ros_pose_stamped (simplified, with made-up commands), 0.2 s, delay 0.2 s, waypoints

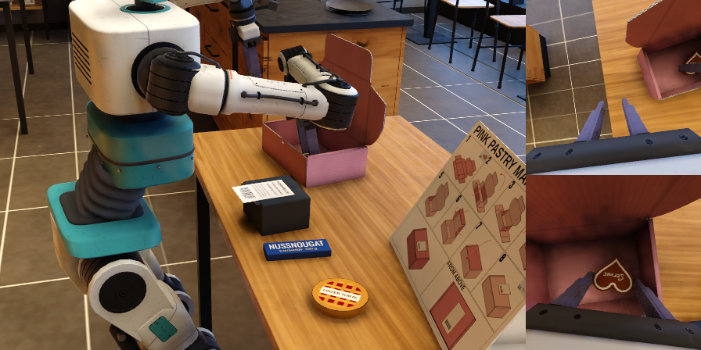R 469 -8 836, 20 -5 -98, -26 -96 0, 93. L 450 294 957, 21 0 -98, -17 -98 -4, 40. Base. Camera -294 -1344 1511, 39 82 -43, 91 -42 1
right_pose: {position: {x: 0.4693, y: -0.0078, z: 0.8357}, orientation: {x: 0.986, y: -0.132, z: 0.103, w: 0.013}}
right_gripper: {position: 0.0934}
left_pose: {position: {x: 0.4502, y: 0.2936, z: 0.9570}, orientation: {x: -0.991, y: 0.088, z: -0.104, w: 0.009}}
left_gripper: {position: 0.0404}
base: {forward: 0.0000, left: 0.0000, turn_left: 0.000}

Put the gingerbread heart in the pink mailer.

right_pose: {position: {x: 0.4685, y: -0.0073, z: 0.8207}, orientation: {x: 0.986, y: -0.127, z: 0.104, w: 0.013}}
right_gripper: {position: 0.0896}
left_pose: {position: {x: 0.4505, y: 0.2933, z: 0.9571}, orientation: {x: -0.991, y: 0.086, z: -0.101, w: 0.010}}
base: {forward: -0.0003, left: -0.0001, turn_left: 0.000}
